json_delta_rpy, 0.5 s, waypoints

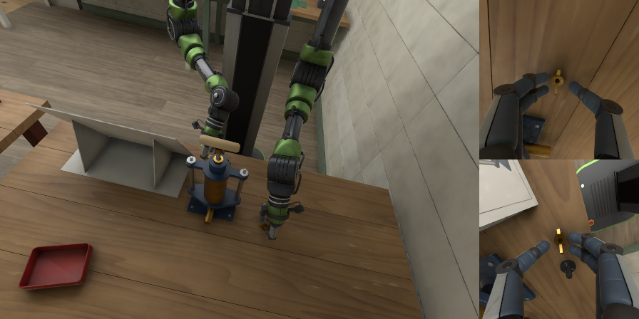R 353 -60 32, 0 0 -100, -96 29 0, 28, tips 0 -23 146, 12 22 146, -12 22 146. L 585 193 31, 0 0 -100, 97 23 0, 30, tips 0 24 145, 12 -23 146, -12 -23 147. Base. Camera 903 57 742, -62 0 -79, -18 97 14

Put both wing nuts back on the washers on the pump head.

{"right": {"position": {"x": 0.4, "y": -0.6, "z": -14.3}, "rotation": {"roll": 0.0, "pitch": 0.0, "yaw": -0.7}, "thumb": {"thumb_x": 0.0, "thumb_y": -0.2, "thumb_z": 0.1}, "index": {"index_x": 0.0, "index_y": -0.2, "index_z": -0.5}, "middle": {"middle_x": 0.0, "middle_y": 0.3, "middle_z": 0.1}}, "left": {"position": {"x": 0.0, "y": -0.6, "z": -14.1}, "rotation": {"roll": 0.0, "pitch": 0.0, "yaw": -0.6}, "grip": 0.24, "thumb": {"thumb_x": 0.0, "thumb_y": 1.2, "thumb_z": 0.0}, "index": {"index_x": 0.0, "index_y": 0.8, "index_z": 0.0}, "middle": {"middle_x": 0.0, "middle_y": 0.9, "middle_z": 0.0}}, "base": {"forward": -0.2, "left": 0.1, "turn_left": 0.0}}
